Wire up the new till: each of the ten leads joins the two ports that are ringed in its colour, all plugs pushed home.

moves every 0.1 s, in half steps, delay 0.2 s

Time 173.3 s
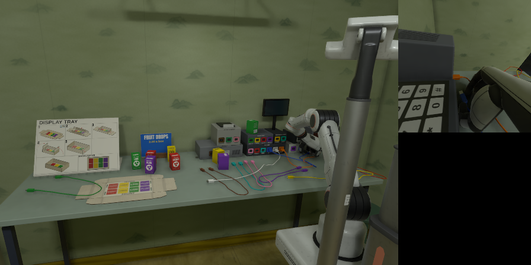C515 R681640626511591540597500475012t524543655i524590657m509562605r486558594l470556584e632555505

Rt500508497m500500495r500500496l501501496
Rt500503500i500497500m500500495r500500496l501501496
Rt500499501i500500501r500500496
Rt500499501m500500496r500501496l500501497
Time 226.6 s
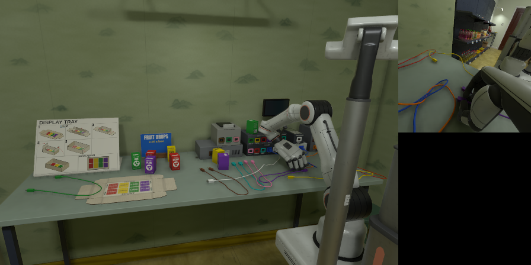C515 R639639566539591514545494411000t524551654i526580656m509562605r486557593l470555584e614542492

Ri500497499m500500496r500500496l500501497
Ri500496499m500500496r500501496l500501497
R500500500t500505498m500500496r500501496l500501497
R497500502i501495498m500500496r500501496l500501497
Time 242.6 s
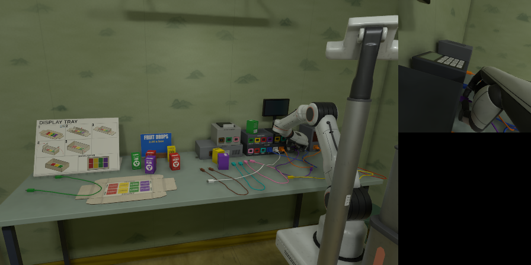C515 R656634627513590541598481511000t522552653i526581658m509564588r486561579l469559572e622545496

R496492498t500497500i500500499
R498482497t500499500
R500470493t500501500i501498498
R503462478502498509500
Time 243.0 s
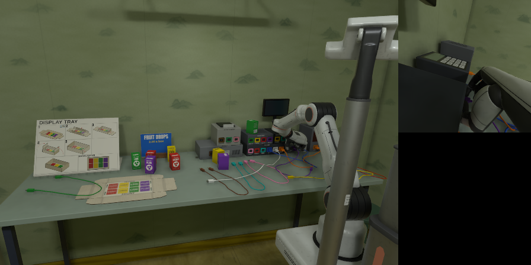C515 R655633628513591540597481512005t522548653i525585659m509564588r486561579l469559572e622545497

R508462464501496517500t501501501i500502499m500498507r500500504l500499502
R513466455501494522500i499502500m500499508r500497508l501497508
R512478456500494523500t502499501m500499508r500498505l501498505
R510486467498496517500m500500509r500497508l501498508
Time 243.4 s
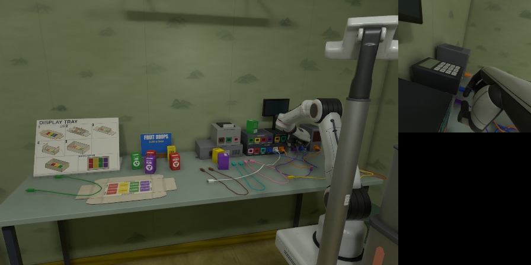C515 R656626623505591541598489513003t523550653i526584657m509563592r486561581l469559573e623540490

R504492482498498511500m500499507r500498506l501499506
R501498492m500498505r500498506
Rm500500503r500500503
Rm500500503r500500502l500500501
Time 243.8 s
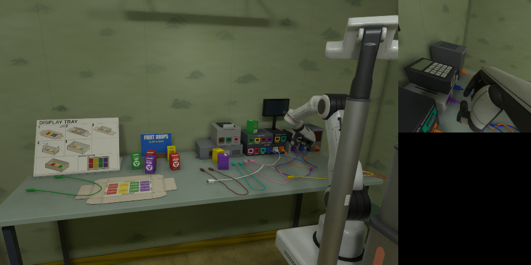C515 R657624617493591541599500516003t524549654i525585657m509562602r486557591l470556583e627535482

hold
R498498497500498500500t500497501i499503500
R491496492500490500500t500493501i499507500
R482496483500482500500l501500500
R468494474500472500500
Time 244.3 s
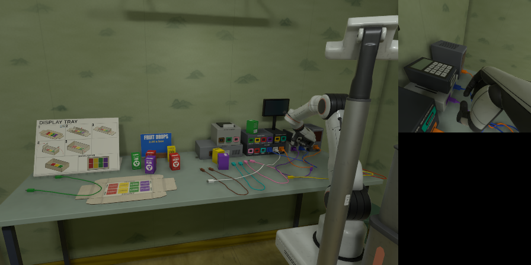C515 R656624617493591541598500518005t524547655i525587657m509561606r486557594l469555584e627535482

R453494465500466500500
R438488454501468502500
R425484444501472502500
R418480442500476500500
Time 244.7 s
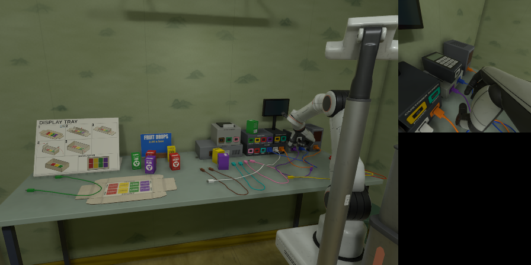C515 R648623610485591538593500538014t524542655i524592657m509561606r486557594l470556584e627530474

R417480440498478501500
R417480440498480501500
R417482440498478501500
R415482441498478501500
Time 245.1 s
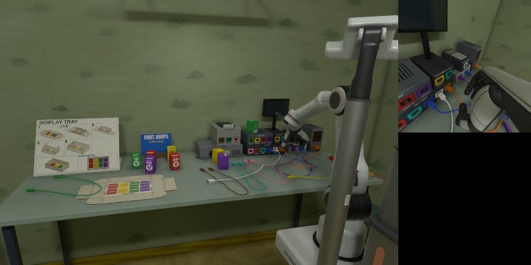C515 R632620599479591536585499552014t524542655i524592657m509561606r486557594l470556584e624525459

R415482441498478501500
R415482441497478502500
R415482441497476502500
R415480441498476501500
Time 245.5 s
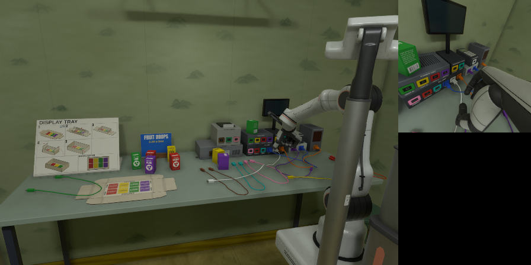C515 R611615585474591532575499566014t524542655i524592657m509561606r486557594l470556584e624523445

R415482441498478501500
R415486441497478502500
R415490441497476502500
R415494441498476504500
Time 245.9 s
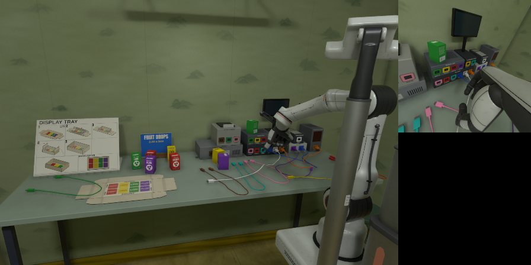C515 R593611572469591527564498577014t524542655i524592657m509561606r486557594l470556584e626523434

R414496440500478503500
R414500440498478501500
R414500443497476502500
R414500443497476502500
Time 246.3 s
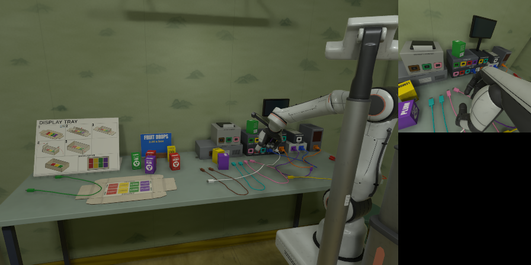C515 R574610559465591522550498586014t524541655i524592657m509561606r486557594l470556584e630523427

R414498443498476501500
R414500440498478501500
R415502441497478502500
R414500443497476502500
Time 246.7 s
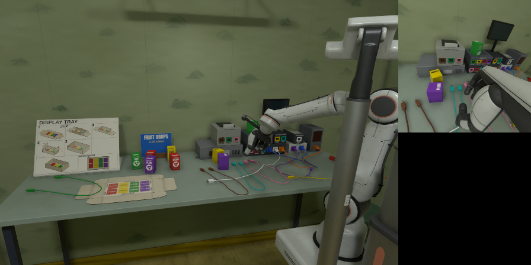C515 R556610546462591516535499594014t524542655i524592657m509561606r486557594l470556584e634524426

R414500443497476502500
R414506443498476501500
R419518446500474503500
R436546458502472503500
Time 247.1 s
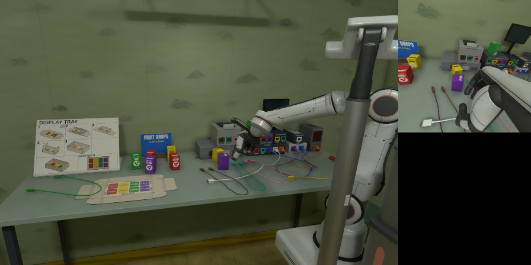C515 R539611535460591509522499598014t524542655i524592657m509561606r486557594l470556584e635523428

R454570470504472502500
R470574480504476502500
R479562486502480503500
R484548489501484502500
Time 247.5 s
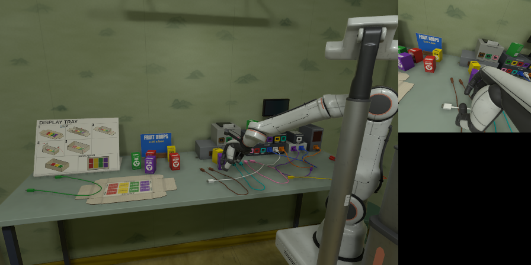C515 R525620525459591504502497600014t524542655i524592657m509561606r486557594l470556584e631523433

R490534493501488502500
R496518495
hold
hold
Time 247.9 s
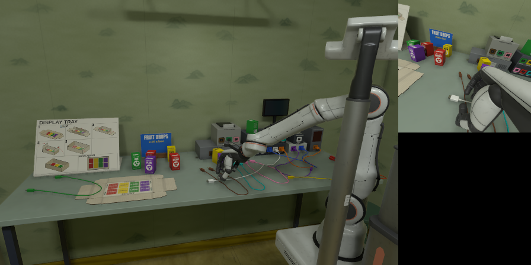C515 R521631522459591500489495599014t524541655i524592657m509561606r486557594l470556584e626522436

R501498502
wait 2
R501498502
R502498503
hold
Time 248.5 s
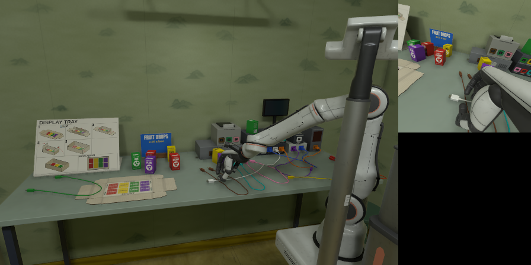C515 R521632522458591500489495599014t524541655i524592657m509561606r486557594l470556584e626522437

hold
hold
R486506508501502502500
R471514515501506502500
R470526513500506500500
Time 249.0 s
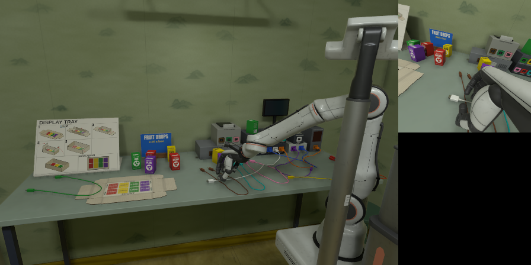C515 R521632522458591500489495599014t524541655i524592657m509561606r486557594l470556584e626522437

R479530509500504500500
R492532506
R500526503
R503514500
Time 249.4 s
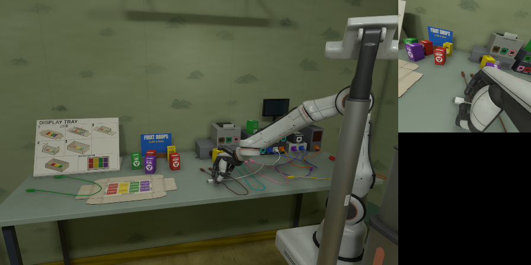C515 R515637525458591501492495600014t524542655i524592657m509561606r486557594l470556584e618523442

R503506498
hold
hold
Rt499504501i501496499
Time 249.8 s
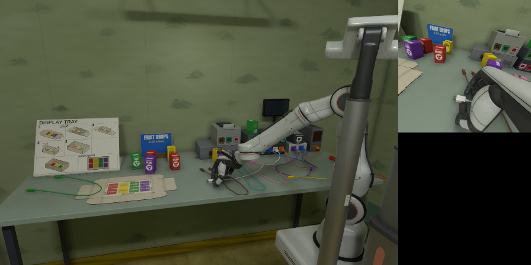C515 R515641525458591501493495600013t525543654i524592657m509561606r486557594l470556584e616523444

Rt499506501i501494500
Rt499505501
Ri500495500
Ri500495500
Ri500494500
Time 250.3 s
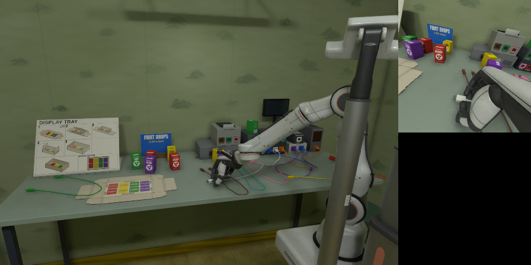C515 R515641525458591501493495600005t526548654i525587657m509561606r486557594l470556584e616523444

Rt499501499i501496498m499500499
Rt500511495i503488493m500500496r500500497l500500497
Rt501521490i504480487m500499495r500500496l501500496
Rt502523489i504478487m500500495r500500496
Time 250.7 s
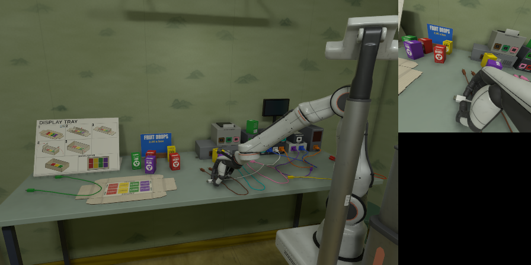C515 R515641525458591501493495600003t526548654i525583657m509561606r486557594l470556584e616523444

Rt502524488i502477486m500500495r500500496l501501496
Rm500500495r500500496
R503502500m500500496r500501496l501501497
Rm500500496r500501496l500501497
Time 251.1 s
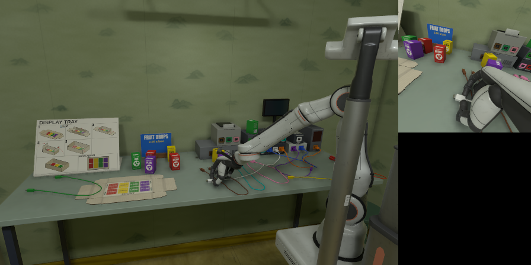C515 R515641525458591501493495600001t526549653i528582656m509561599r486557589l470556580e616523444

Rt502524488m500500496r500501496l500501497
Rm500500496r499501496l500501497
hold
Rm500502498r499501497l500501498
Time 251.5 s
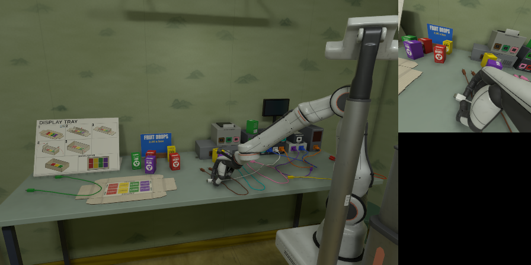C515 R515641525458591501493495600001t526549653i526582656m509561594r486558584l470558576e616523444

hold
R503500500m500502498r500502498l500501498
R508480504500504500500
R514454509500508500500
R528428517499514498500
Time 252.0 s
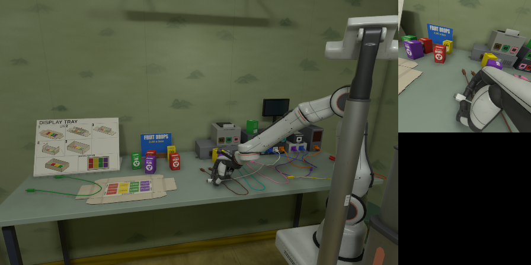C515 R515641525458591501493495600002t526549654i526582656m509563590r486559580l469559572e616523444

R541418524496522495500t503522489i505479487r499502499
R549418531494528495500t503524487i505476485
R551418531494528495500
R553418530494526495500
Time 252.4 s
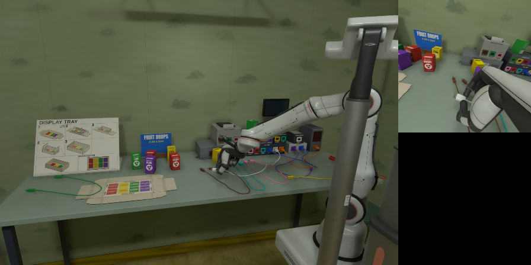C515 R520628529459591505504496600002t526549654i526582656m509564589r486560579l469559572e623523439

R556416528495524494500
R558418526496520495500
R558418524498516497500
R560416522499516496500
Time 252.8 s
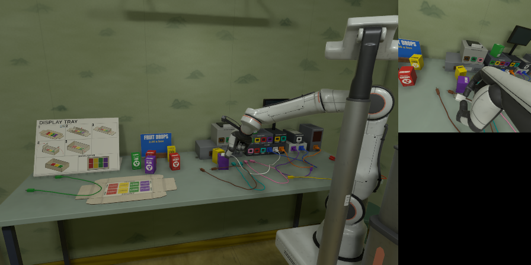C515 R531610536464593509523500597002t526549654i526582657m509564589r485561579l469559572e629523434

R560414522499516496500
R557418522499514496500
R557416522499514496500
R560416522499516496500
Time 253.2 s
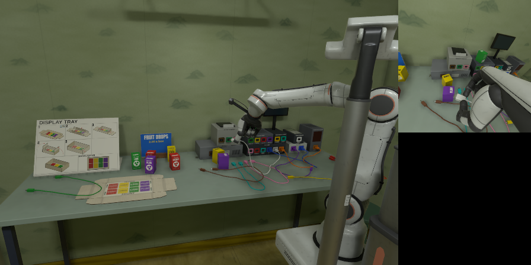C515 R545590542467594512536501593002t526549654i526582657m509564589r485561579l469559572e633523430

R560418522499516498500
R560418522499516498500
R560414522499516496500
R558416524499516496500
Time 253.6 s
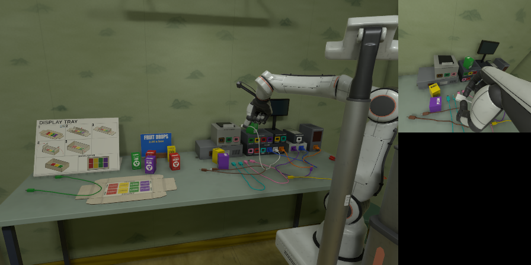C515 R558572547469594515546501589002t526549654i526582657m509564589r485561579l469559572e634523428

R558418524499516496500
R563420523499516496500
R565424523500516497500
R577434525503518500500
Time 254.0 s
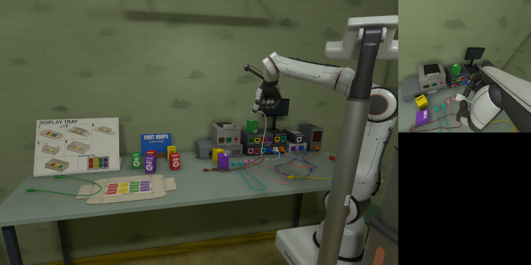C515 R570555552473595517556501583002t526549654i526582657m509564589r485561579l469559572e631523429

R585448523504518502500
R593454523505516504500
R593458523508516504500
R595460523508518504500
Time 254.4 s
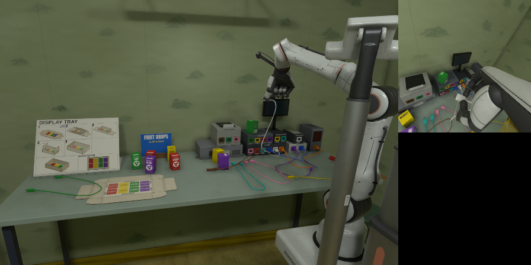C515 R587541558474594522566501575002t526549654i526582657m509564589r485561579l469559572e629523431

R591460521508518504500
R593460523507518502500
R593460523505518504500
R593462523505518504500t504525487i504477486
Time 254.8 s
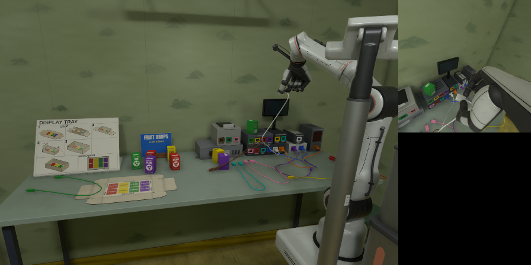C515 R607533563473592530575500566002t526549654i526582657m509564589r485561579l469559572e628523430

R593464523508518504500
R593474523507518502500
R597488522506518501500
R597508525502516499500
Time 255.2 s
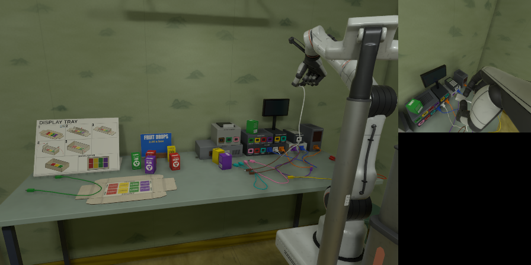C515 R627525569474589537583501556002t526550654i526582657m509564589r485561579l469559572e626523433

R597518525502516499500
R594526524499516498500
R594528521499516498500
R594528524500516497500
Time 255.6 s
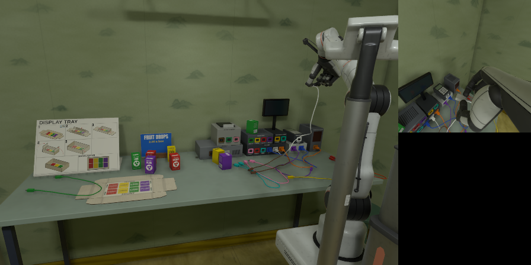C515 R648527575477589540588501547002t526550654i526582657m509564589r485561579l469559572e626522439

R595526523500516497500
R593530523500516497500
R589538521500518497500
R572556518499516498500
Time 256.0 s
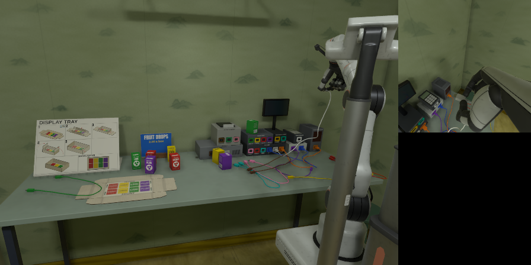C515 R669533580482589542593501537002t526550654i526582657m509564589r485561579l469559572e628523445

R555576516498514497500
R541590514498514497500
R533596510499512498500
R528598511499512498500
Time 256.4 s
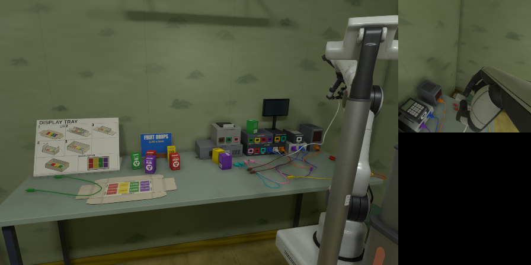C515 R684546584487590542596501526002t526550654i526582657m509564589r485561579l469559572e630524450

R522596513498512497500
R506596521498510497500
R487592530499506498500
R471586537500504500500
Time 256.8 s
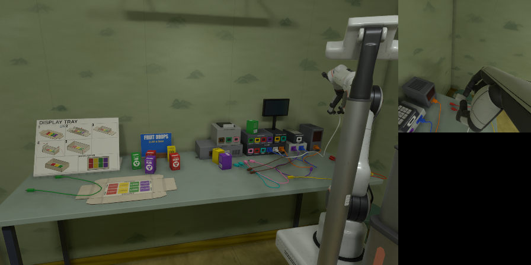C515 R690568587492591542598501518002t526550654i526582657m509564589r485561579l469559572e631524451

R459582541t504523488i504478487
R453578544502502499500t504523487
R451578545
R453576544501502502500t502521489i504481489m500501499
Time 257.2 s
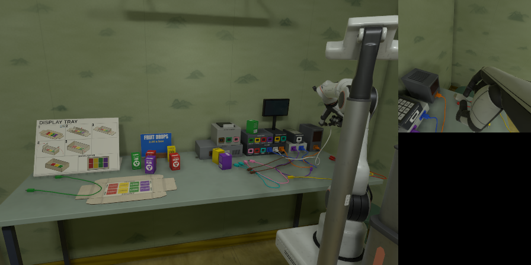C515 R684586595493591541599501516002t527549654i526582657m509564589r485561579l469559572e631525457

R454578542
R457574543t502524487i505478487
R461568542503500500500t502525486i505477486m500500501
R470558540
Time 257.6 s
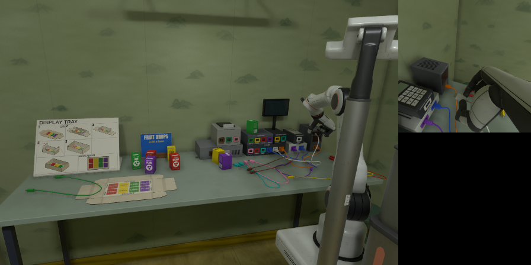C515 R674604605493591542599501514003t528549654i526582657m509565588r485561579l469559572e630528467

R479546536t501522488i504479488
R487532530501500502500t502525486i505477486
R493522523t502523487i504479487m500500499
R497510515i503478487
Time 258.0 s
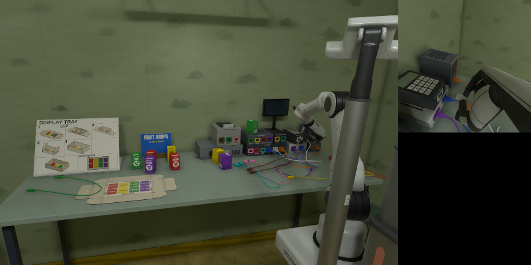C515 R668616614493590542599501514002t528550654i527582657m509564589r485561579l469559572e630532477

R498502507t501520490i503482490
R500496503t500516492i503486493m500501498r500501498l500501499
Rt500512494i502490495
R500498500t500511494m500500499r500501499
